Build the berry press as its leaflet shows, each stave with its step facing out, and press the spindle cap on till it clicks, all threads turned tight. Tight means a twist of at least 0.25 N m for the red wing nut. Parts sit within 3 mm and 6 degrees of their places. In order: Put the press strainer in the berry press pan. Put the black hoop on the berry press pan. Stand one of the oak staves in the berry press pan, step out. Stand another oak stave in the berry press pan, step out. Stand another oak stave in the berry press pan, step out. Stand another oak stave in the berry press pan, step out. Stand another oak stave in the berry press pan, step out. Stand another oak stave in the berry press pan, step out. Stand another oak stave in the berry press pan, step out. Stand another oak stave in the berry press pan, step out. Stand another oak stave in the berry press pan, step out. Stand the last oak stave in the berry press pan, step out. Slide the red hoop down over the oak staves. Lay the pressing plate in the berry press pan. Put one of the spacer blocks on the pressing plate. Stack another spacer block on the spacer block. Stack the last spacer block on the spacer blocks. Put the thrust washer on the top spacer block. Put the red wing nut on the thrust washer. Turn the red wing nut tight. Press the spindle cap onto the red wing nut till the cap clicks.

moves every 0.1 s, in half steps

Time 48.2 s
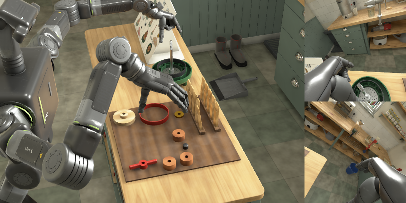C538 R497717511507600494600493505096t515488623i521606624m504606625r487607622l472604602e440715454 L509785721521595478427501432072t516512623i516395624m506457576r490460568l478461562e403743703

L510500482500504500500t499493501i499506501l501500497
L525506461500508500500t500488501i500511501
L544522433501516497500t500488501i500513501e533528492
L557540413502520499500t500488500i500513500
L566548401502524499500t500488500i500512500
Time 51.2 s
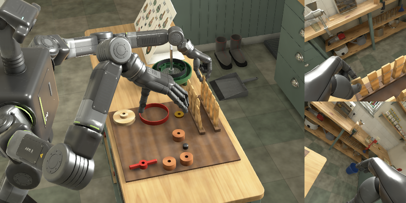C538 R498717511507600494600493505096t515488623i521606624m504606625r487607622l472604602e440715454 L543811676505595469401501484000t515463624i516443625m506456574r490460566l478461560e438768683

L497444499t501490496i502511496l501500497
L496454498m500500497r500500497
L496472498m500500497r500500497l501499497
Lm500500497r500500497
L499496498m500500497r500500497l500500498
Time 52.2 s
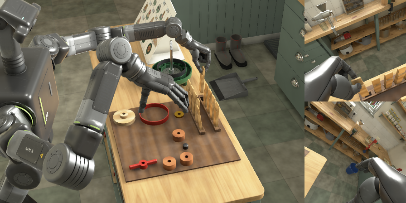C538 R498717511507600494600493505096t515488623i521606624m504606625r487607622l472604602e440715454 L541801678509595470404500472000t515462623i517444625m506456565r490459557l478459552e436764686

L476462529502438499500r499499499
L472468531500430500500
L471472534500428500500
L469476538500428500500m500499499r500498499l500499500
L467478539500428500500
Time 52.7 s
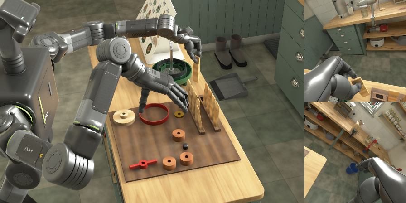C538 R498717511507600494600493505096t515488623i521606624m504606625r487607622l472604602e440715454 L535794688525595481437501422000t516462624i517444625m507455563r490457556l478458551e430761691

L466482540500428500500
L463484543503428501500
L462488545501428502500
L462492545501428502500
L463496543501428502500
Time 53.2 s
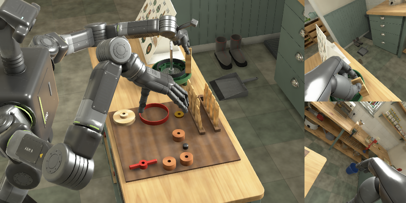C538 R498717511507600494600493505096t515488623i521606624m504606625r487607622l472604602e440715454 L526791700531595500495502400000t516462623i517444625m507455563r490457556l478458551e432761689

L466498540501428502500e535500476
L469500538501428502500e542496472
L473502533501428502500
L479506527499428503500
L481510523499428503500
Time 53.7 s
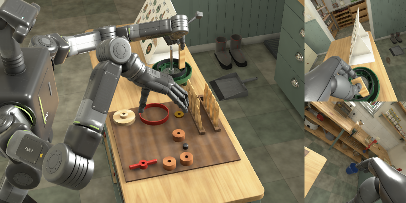C538 R498717511507600494600493505096t515488623i521606624m504606625r487607622l472604602e440715454 L520792710524595519554502416000t516462623i517444625m507455563r490457556l478458551e443761681

L487518517501434502500
L491526512501442502500
L496534505501462502500
L501534497
L500524496
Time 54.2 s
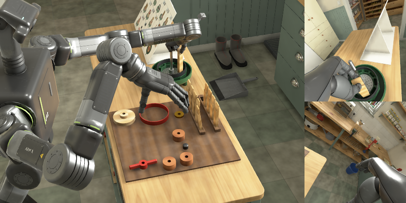C538 R498717511507600494600493505096t515488623i521606624m504606625r487607622l472604602e440715454 L519800713515595526579504439000t516462623i517444625m507455563r490457556l478458551e455760669

L498510497
hold
hold
hold
L500496496
L503498493
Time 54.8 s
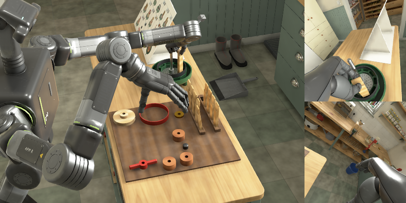C538 R498717511507600494600493505096t515488623i521606624m504606625r487607622l472604602e440715454 L519801713516595526579504439000t516462623i517444625m507455563r490457556l478458551e455760669

L503500493502498499500
L501504495
L498508497
L496510498
L497510499
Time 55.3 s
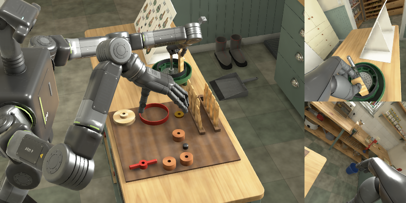C538 R498717511507600494600493505096t515488623i521606624m504606625r487607622l472604602e440715454 L520803712516595527580504440000t516462623i517444625m507455563r490457556l478458551e455761667

L499508498
L497510499
L496508498
L496510498
L499508498
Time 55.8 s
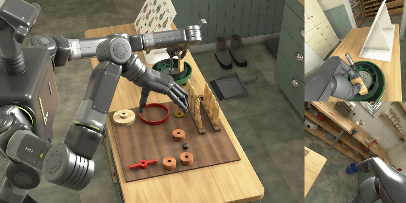C538 R498717511507600494600493505096t515488623i521606624m504606625r487607622l472604602e440715454 L520806712516595527580504440000t516462623i517444625m507455563r490457556l478458551e455762667

L497508499
L497502499t503491497
hold
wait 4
L497500499
hold
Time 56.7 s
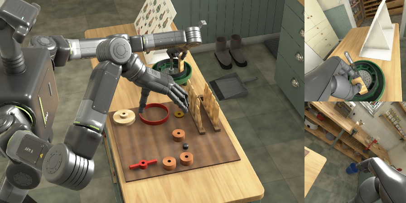C538 R498717511507600494600493505096t515488623i521606624m504606625r487607622l472604602e440715454 L520808712516595527580504440000t516462624i517444625m507455563r490457556l478458551e456762666

hold
Lt502492498i501508498
Lt500497499i500503499
Lt500501500i500499500
hold
Lt500502500i500498500
Lt500502500i500498500
Lt500505500i499496500m500500501
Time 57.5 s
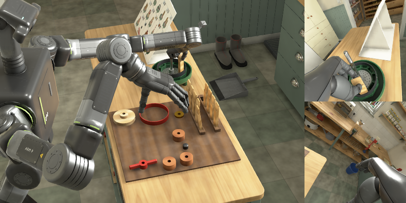C538 R498717511507600494600493505096t515488623i521606624m504606625r487607622l472604602e440715454 L520808712516595527580504440002t516465624i516441625m507455563r490457556l478458551e456763666

Lt500507500i499494500m500499503r500501502l500500503
Lt499506500i499494500m500501506r500502506l501502505
Lm500502508r500502504l501503506
L497494499r500502506l500501503
L498476497499504498500m500500502r500501505l500500502
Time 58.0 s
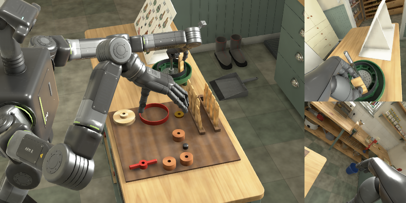C538 R498717511507600494600493505096t515488623i521606624m504606625r487607622l472604602e440715454 L520808712516595527580504440011t515472624i515434625m507457571r490459561l478460557e456762666

L497452495497510499500t500501500m500500502l500500502
L498448489494532501500
L498458482493556504500m499500502r500500501e446504561
L498470478491572505500m499500502l501500501
L499476475490576506500
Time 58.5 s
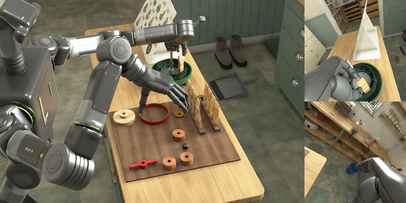C538 R497717511507600494600493505096t515488623i521606624m504606625r487607622l472604602e440715454 L520798709521596516555502417012t515472624i515434625m506457573r490460566l478460559e445763678

L503478475491578508500m500500501l501501501
L505478474492576510500
L507478473492576510500
L506482471495578510500
L506484468496576509500e464482529
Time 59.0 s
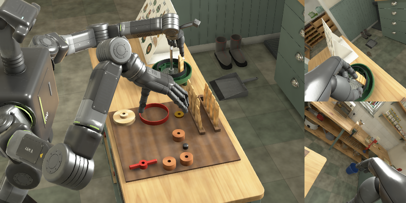C538 R498717511507600494600493505096t515488623i521606624m504606625r487607622l472604602e440715454 L521794702517598497498498400012t515472624i515434625m506457574r490460566l479461560e434761688

L506488464497576511500e474480523
L509490462498576513500
L510494459500576512500
L511498456502576511500
L511500453504576510500
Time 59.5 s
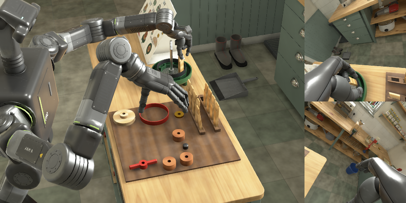C538 R498717511507600494600493505096t515488623i521606624m504606625r487607622l472604602e440715454 L523793691500599490431493428012t515472624i515434625m506457574r490460566l479461560e429758692

L512504451505576509500
L513506448507576507500
L513508445507578507500
L514510442509578506500
L511512442510576505500
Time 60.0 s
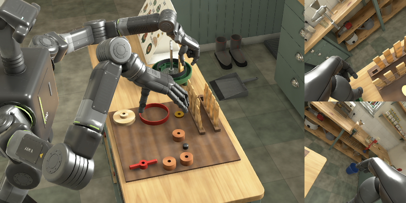C538 R498717511507600494600493505096t515488623i521606624m504606625r487607622l472604602e440715454 L527795679489599500402489485012t515472624i515434625m506457574r490460566l479461560e432759690

L510512443512576504500
L510510443511576503500
L509510445510576501500
L506510445511578498500e526500482
L504508446512576497500
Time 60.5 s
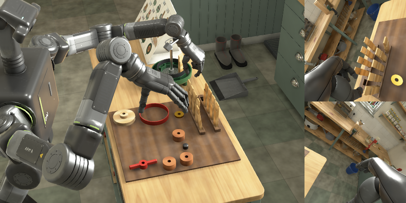C538 R498717511507600494600493505096t515488623i521606624m504606625r487607622l472604602e440715454 L530799665492598517414485548012t515472624i515434625m506457574r490460566l479461560e439761685

L503506447511578495500
L501506448511576495500
L499506452510576494500
L499504452509578492500
L498504454506578491500
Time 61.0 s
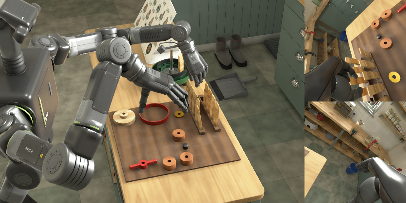C538 R498717511507600494600493505096t515488623i521606624m504606625r487607622l472604602e440715454 L531801653512596525461481590012t515472624i515434625m506457574r490460566l479461560e445762679

L498504454506576491500
L497504457505576490500
L497502457504576488500
L497502460503576489500
L496502458503576489500
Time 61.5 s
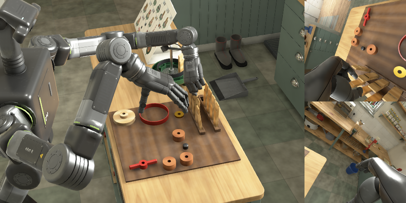C538 R498717511507600494600493505096t515488623i521606624m504606625r487607622l472604602e440715454 L532802642534593513524478594012t515472624i515434625m506457574r490460566l479461560e451763673

L497502460500576488500
L497504460497576488500
L499504461495576489500e531486462
L500506462496576490500
L500512469495562491500
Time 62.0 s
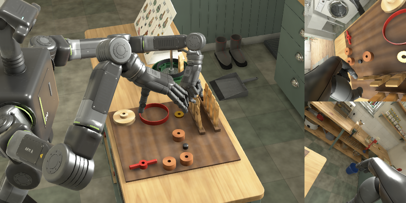C538 R498717511507600494600493505096t515488623i521606624m504606625r487607622l472604602e440715454 L532803631543589485575474561012t515472624i515434625m506457574r490460566l479461560e458760664

L498522478497544495500
L497518488498524497500
hold
hold
L498498501
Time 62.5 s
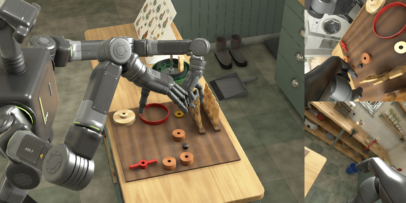C538 R497717511507600494600493505096t515488623i521606624m504606625r487607622l472604602e440715454 L532807627541587474586473544012t515472624i515434625m506457574r490460566l479461560e460761659

hold
hold
L500514500t500498500i500503500
L500530500500496500500t500497500
L500540500i500504500
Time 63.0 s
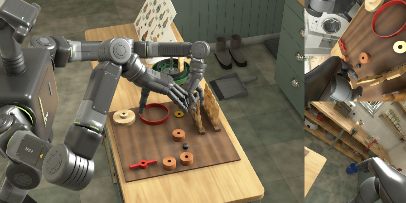C538 R498717511507600494600493505096t515488623i521606624m504606625r487607622l472604602e440715454 L532811627541588475585473546009t515470624i516436625m506457574r490460566l479461560e460762659

L500534500500496500500t500497500i500504500
L498520501i500504500
Lt500498500i500504500
L497498499t499498500i500504500
Lt500497500i501504500
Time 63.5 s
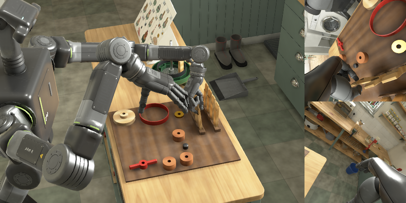C538 R498717511507600494600493505096t515488623i521606624m504606625r487607622l472604602e440715454 L533815627541588475584473546003t515467624i516442625m506457574r490460566l479461560e460764658

Li501505500
L499496498t500497500i500505500
L502488499t500499500i500502499
L503476498t501495499i501505498m500500499r500500499l500499499
L494464494t501490497i501509496m500500497r500500497l500500497
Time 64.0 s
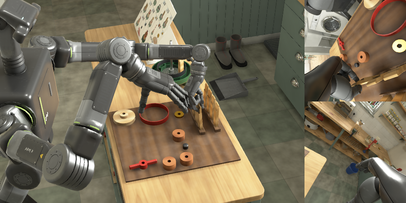C538 R498717511507600494600493505096t515488623i521606624m504606625r487607622l472604602e440715454 L533812627541588475584473546000t515466624i516445625m506457574r490460565l479461559e461763657

L480456491t501489496i501509496l501500497
L480456494t501489496i502510496m500500497r500500497l501500497
L489460497t501490497m500500497r500500497l501499497
L497476499m500500497r500500497
Lt500491498m500500497r500500497l500500498
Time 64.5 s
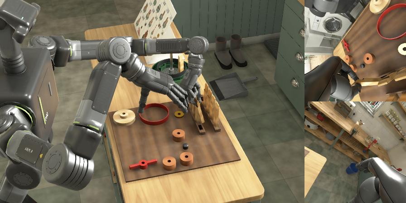C538 R497717511507600494600493505096t515488623i521606624m504606625r487607622l472604602e440715454 L531804626541588475584473547000t515464623i517446625m506456569r490460560l479460555e459761661

L499498498m500500497r500499497l500500498
hold
Lt501491497m500500497r500499498l500499498
L496482500
L496454500500498500500m500500497r499499498
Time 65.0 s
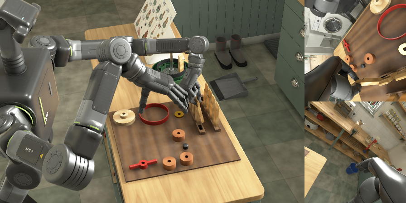C538 R498717511507600494600493505096t515488623i521606624m504606625r487607622l472604602e440715454 L531802626541588475584473546000t515464624i517445625m506456565r490459557l479459552e459761661

L498424501500496500500
L498404501500492500500m500499498r500499499l500499499e509456506
L497394499500482500500e505454511
L494390501499468503500r500498499e499460514
L493410504496452505500e492474521
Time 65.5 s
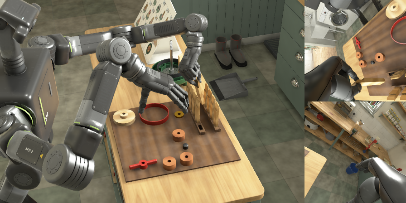C538 R498717511507600494600493505096t515488623i521606624m504606625r487607622l472604602e440715454 L531778626544588482576474560000t515464624i517446625m506455562r490457556l478458551e460752663

L495446510496438505500
L500480526495430503500
L505504551493426504500
L513512579492426502500
L520516602492428502500
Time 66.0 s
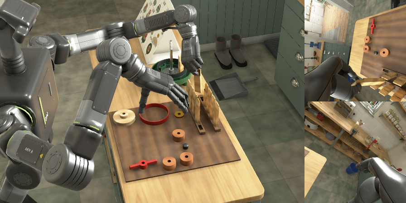C538 R498717511507600494600493505096t515488623i521606624m504606625r487607622l472604602e440715454 L533776639545589506527480594000t515464624i517446625m506455562r490457556l478458551e453753673

L525518618494430501500
L526520623495434499500
L527520624495438499500e473494528
L526518627495442499500
L526518627496444498500
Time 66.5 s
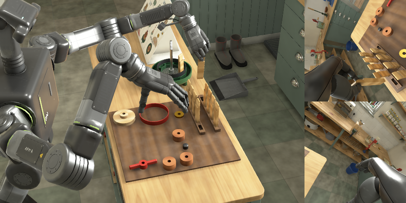C538 R498717511507600494600493505096t515488623i521606624m504606625r487607622l472604602e440715454 L540781672536590523473486595000t515464624i517446625m506455562r490457556l478458551e446753681

L526518627498444497500
L522518625498442497500
L517518623497440495500
L507518620497436495500
L496518617497432495500
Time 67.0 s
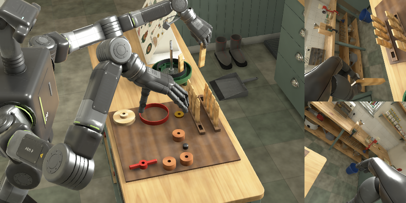C538 R498717511507600494600493505096t515488623i521606624m504606625r487607622l472604602e440715454 L544787704522591535428491568000t515464624i517446625m506455562r490457556l478458551e446751681

L475514602499430494500
L452512579499428494500
L431510552499428494500e411514561
L414508524499432494500
L414518505500442496500
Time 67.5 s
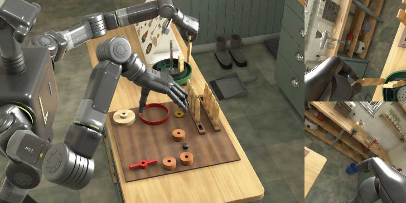C538 R497717511507600494600493505096t515488623i521606624m504606625r487607622l472604602e440715454 L528791720502591541401496515000t515464624i517446625m506455562r490457556l478458551e430753693

L435530497500454496500
L466540495500470496500
L491544496
L502536496
hold
